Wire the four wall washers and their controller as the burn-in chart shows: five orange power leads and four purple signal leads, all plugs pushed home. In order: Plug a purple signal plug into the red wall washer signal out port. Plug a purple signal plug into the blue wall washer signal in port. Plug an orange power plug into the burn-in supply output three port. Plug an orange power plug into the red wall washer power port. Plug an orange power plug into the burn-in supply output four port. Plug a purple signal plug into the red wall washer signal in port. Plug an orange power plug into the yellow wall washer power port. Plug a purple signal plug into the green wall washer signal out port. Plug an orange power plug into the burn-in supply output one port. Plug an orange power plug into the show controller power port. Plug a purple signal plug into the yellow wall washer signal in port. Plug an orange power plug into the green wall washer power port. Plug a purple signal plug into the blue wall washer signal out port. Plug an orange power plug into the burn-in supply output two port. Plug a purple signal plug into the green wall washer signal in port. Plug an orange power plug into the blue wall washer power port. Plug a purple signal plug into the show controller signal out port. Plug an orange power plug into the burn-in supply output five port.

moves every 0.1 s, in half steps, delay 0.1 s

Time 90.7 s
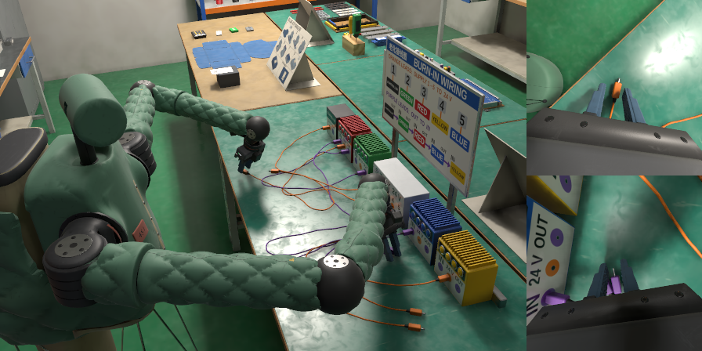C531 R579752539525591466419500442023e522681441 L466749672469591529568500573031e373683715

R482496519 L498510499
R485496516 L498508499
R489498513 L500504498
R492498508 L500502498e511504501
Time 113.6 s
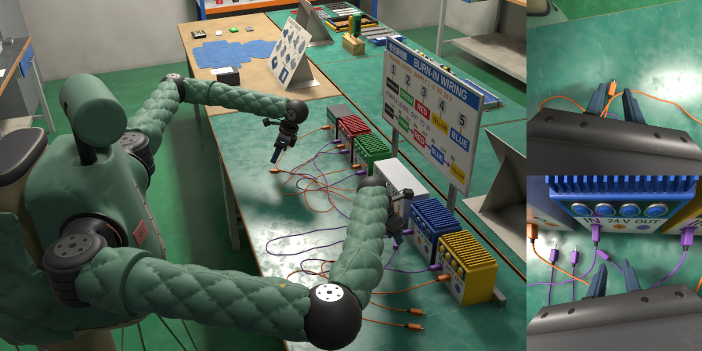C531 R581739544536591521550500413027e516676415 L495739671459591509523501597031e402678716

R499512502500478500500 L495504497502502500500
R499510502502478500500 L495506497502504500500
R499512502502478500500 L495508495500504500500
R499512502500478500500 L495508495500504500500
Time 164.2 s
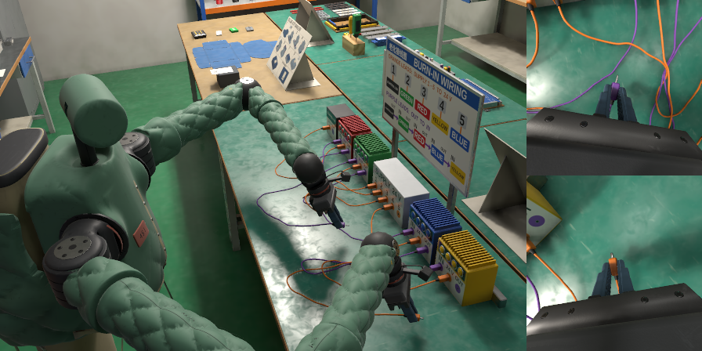C531 R576742476541591489474500403013e493673374 L543736569542590491479500402013e468673690

R498468566500490500500 L485472607500490500500e417496554
R499484570500490500500 L485488615500490500500
R501494570500490500500 L484498611500492500500
R501494570500490498500 L484498611502492501500
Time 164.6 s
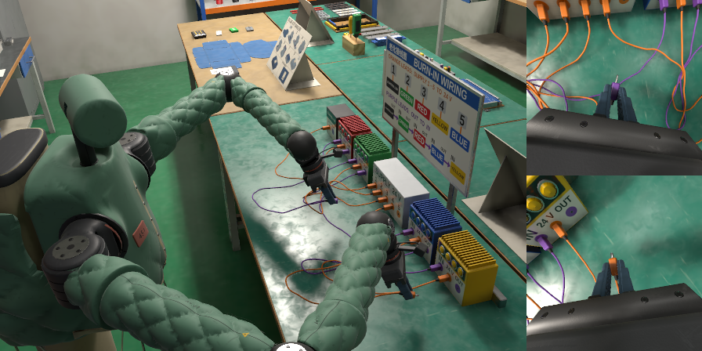C531 R576737490541591492481500402013e499671382 L540731591542590493485500401013e448674702

R499496570500490500500e537500557 L483496614502490501500
R499498570500490500500 L485496613502490500500
R499496570502490500500 L485496613500492498500
R499498570502490500500 L484496611500492500500e414506526
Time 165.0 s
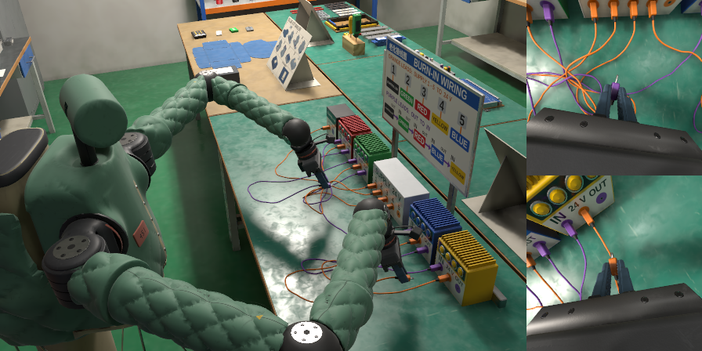C531 R577737503542591494487500401013e504670390 L538731611542591496491500400013e432675709

R499498570500490500500 L484496611500490500500e420504520
R501498570500490500500 L484496611502490500500e424504517
R499498570500490500500 L485498613502492500500
R499496568501490498500 L486496611500492500500
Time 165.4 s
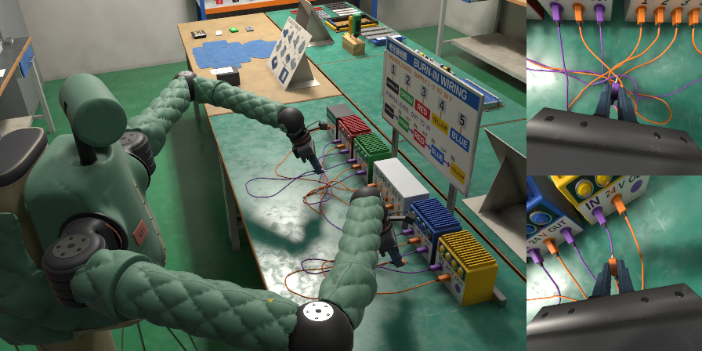C531 R577737519542591498495500400013e511671404 L535731638542591499498500400013e408677715

R499498570501490498500e526506564 L484496611500492500500
R499498570500490500500e525502566 L483496612502490500500
R501496572500490500500e526504570 L483496614502490500500e445506503
R501498570500490500500e523510568 L484496611500492500500e453502501
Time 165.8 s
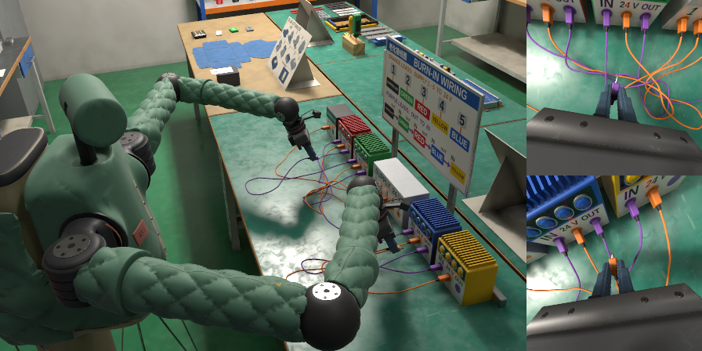C531 R577737534542591501502500400013e516671416 L532732661542591502504500400013e393679716

R501494570502490500500e521506567 L487494613500492500500
R497500571500490500500 L487500613500490500500
R499496570500490500500 L495498611502490500500
R499496570500490500500 L505500610502492500500
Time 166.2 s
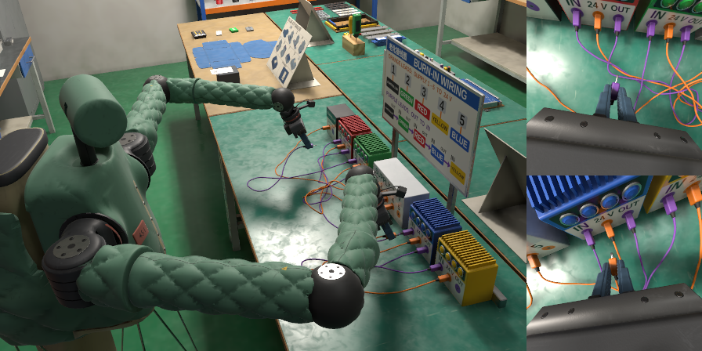C531 R578737549542591503509500400013e519671428 L529732684542591504510500401013e384680716

R501498570502490500500 L517506609502492500500
R501498570501490498500e513510569 L529510606500490500500
R503496569501490498500e512504573 L540510601502490500500e543496500
R505496569500492500500e511504576 L547512597502492500500
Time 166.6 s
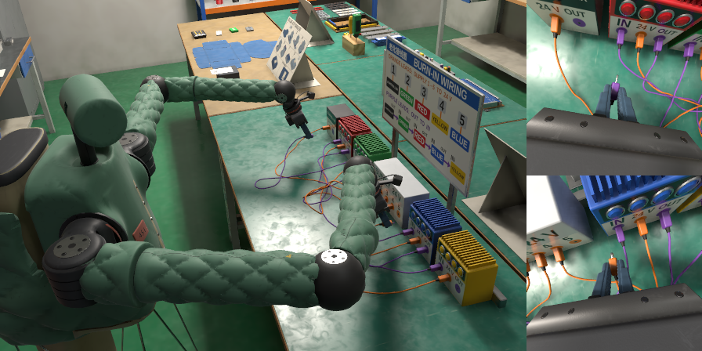C531 R578737564542591507516500401013e522672440 L534734707541591506516500401013e386678716

R510500564500492500500e508516574 L553514588502492500500e566506500
R518494555502492500500e506512565 L554508575502492500500
R519502536 L548510550502494500500
R519492520 L540498529
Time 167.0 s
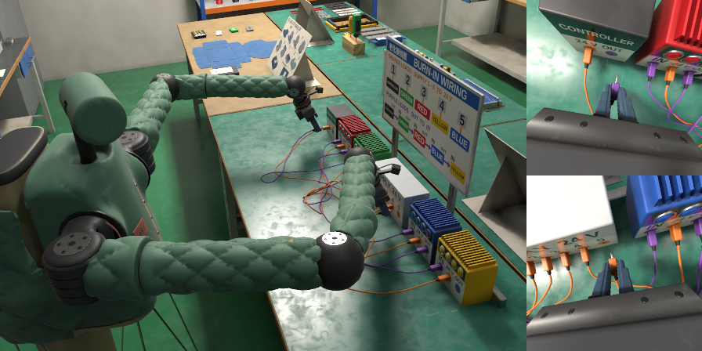C531 R581738577541591509521500402013e523673451 L545738725541591509521500402013e396678716

R510496508 L521496511
L506494500
R498496499500500498500
hold
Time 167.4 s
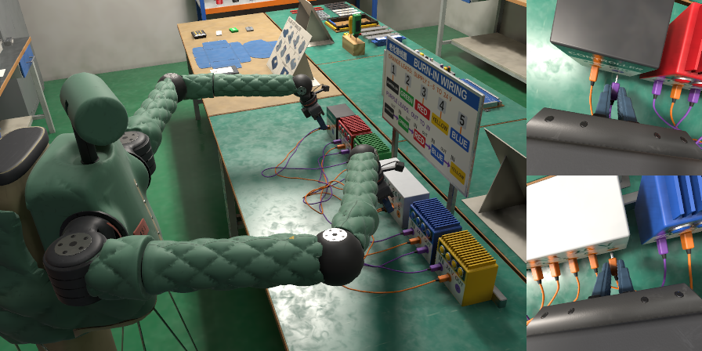C531 R584738579541591510522500402013e523674453 L549737728541591510522501402013e399678716

hold
hold
hold
R499496496
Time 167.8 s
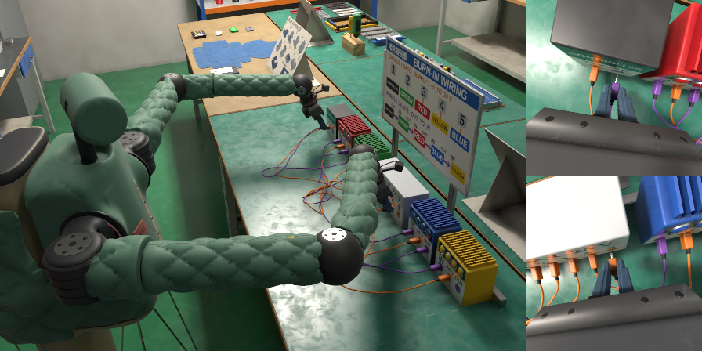C531 R584738579542590509522500402013e523674453 L549738728541591510522501402013e400678716

hold
R497496497
hold
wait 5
R500510498 L500510498
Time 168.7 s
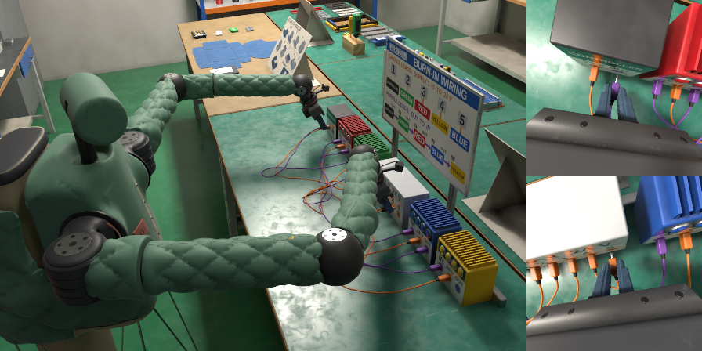C531 R584738579542590509522500402013e523674453 L549738728541591510522501402013e400678716

R500524498 L499524496
R500530498 L500530498498500500500
R500522498 L501522498
R501512498 L502510500
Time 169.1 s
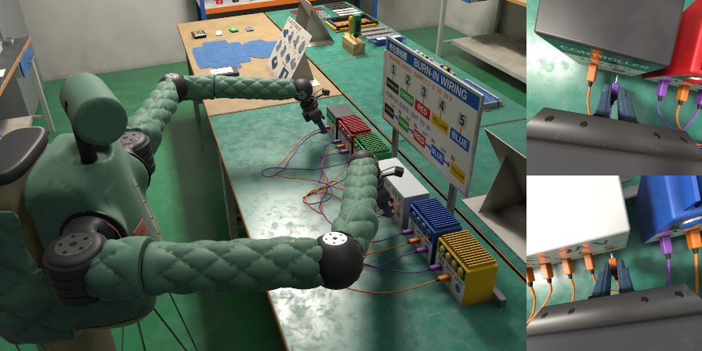C531 R584743579541591509522500402013e523677453 L550743728541591509522500402013e401678716

R504504499 L503502497
R508498500 L510496500
R513498501 L515496500
R517498502e502502524 L519496503
